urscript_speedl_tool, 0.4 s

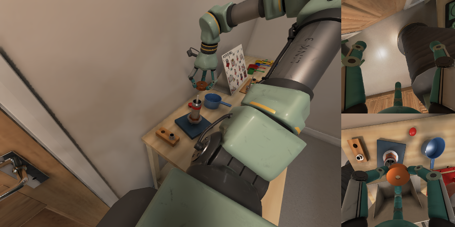R 145 292 543, 3 99 13, 98 -5 21, 48, tips 0 -33 146, 27 16 146, -28 16 146. L -294 330 -67, 0 100 0, 52 0 85, 142, tips 0 82 147, 71 -41 147, -71 -41 147. Base. Head -59 41. Camera 551, 0 66 75, 100 0 0

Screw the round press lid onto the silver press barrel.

speedl(in_tool([-0.016, -0.018, 0.067, 0.08, -0.17, -0.14]), a=5) # right
rq_move(195) # right
set_thumb([0.000, 0.000, 0.000]) # right
set_index([0.000, 0.000, 0.000]) # right
set_middle([0.000, 0.000, 0.000]) # right
speedl(in_tool([0.001, 0.001, 0.000, 0.00, 0.00, 0.00]), a=5) # left
rq_move(0) # left
set_thumb([0.000, 0.000, 0.000]) # left
set_index([0.000, 0.000, 0.000]) # left
set_middle([0.000, 0.000, 0.000]) # left
set_base([0.000, 0.000, 0.000])
set_head([0.00, 0.00])
